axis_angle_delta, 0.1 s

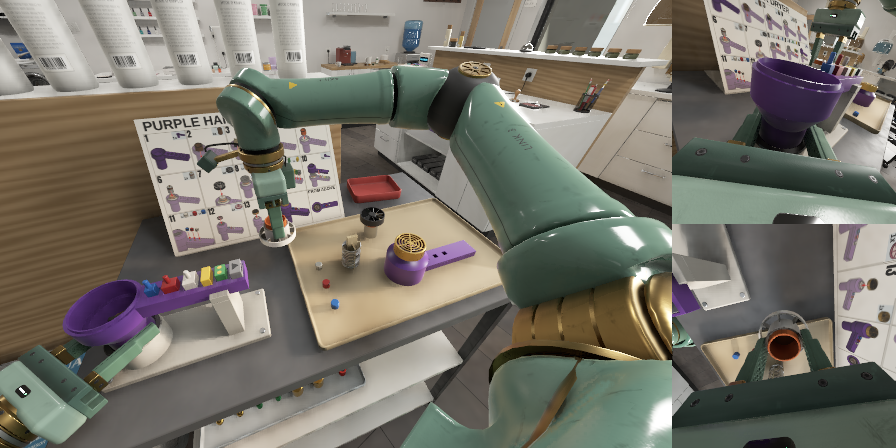R 542 -215 117, -1 0 -100, 93 -36 -1, 47. L 532 43 66, 40 -91 -8, -92 -40 0, 53. Base. Head -42 39. Camera 191 -58 409, 58 -52 -62, -67 -75 0

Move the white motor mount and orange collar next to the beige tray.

right position: 0.2 -4.2 -2.9; gripper: 3.7
left position: 0.0 0.0 -0.2; rotation: 0.96 0.10 -0.28 0.6; gripper: 4.4
base: 0.0 0.0 0.0
head: 0.1 0.0
